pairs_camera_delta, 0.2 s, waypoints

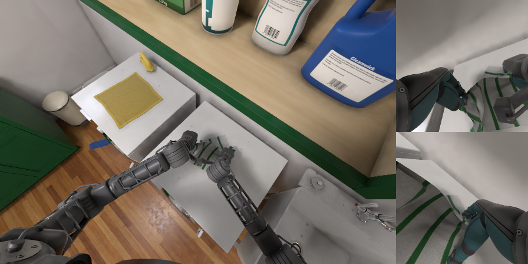R 130 141 818, 2 39 92, 56 -77 31, 96, tips 15 -10 123, 21 104 125, 4 106 125, -13 107 121. L -27 66 728, 1 40 91, -29 88 -38, 0, tips 15 -41 124, 22 -49 125, 3 -50 125, -12 -47 122. Base. Head 14 66. Camera 819, 0 -41 -91

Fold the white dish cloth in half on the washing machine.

R: position x=+0 y=+1 z=-3 rotation rx=-0.3 ry=+0.0 rz=+0.0 grip=-24 thumb thumb_x=+0 thumb_y=+18 thumb_z=+2 index index_x=+0 index_y=-12 index_z=+1 middle middle_x=+0 middle_y=-13 middle_z=+0 ring ring_x=+0 ring_y=-13 ring_z=+0 | L: position x=+0 y=+1 z=+0 grip=+1 thumb thumb_x=+2 thumb_y=-16 thumb_z=-7 index index_x=-1 index_y=+10 index_z=-4 middle middle_x=+1 middle_y=+5 middle_z=-2 ring ring_x=+0 ring_y=-1 ring_z=+0 | base forward=+0 left=+0 turn_left=+0.0
